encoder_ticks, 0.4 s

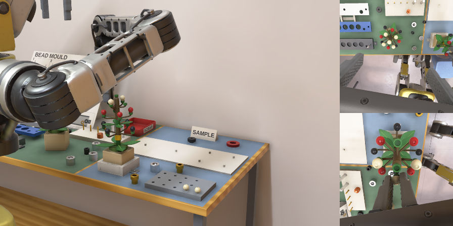R joints 113 7 -97 87 -67 87 140, 402 42 214, 0 0 -100, -88 -48 0, 14. L joints 153 40 -124 76 132 -112 31, 400 280 441, 0 0 -100, 0 -100 0, 110. Torso joints 351. Base. Camera -400 -930 527, 71 65 -28, 67 -74 0
3329,2123,941,3037,1283,3037,3636,14,3793,2500,640,2916,3546,769,2395,110,351,0,0,2048

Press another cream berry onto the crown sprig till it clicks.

3340,2120,949,3025,1293,3053,3630,7,3793,2500,640,2916,3546,768,2396,110,351,0,0,2048
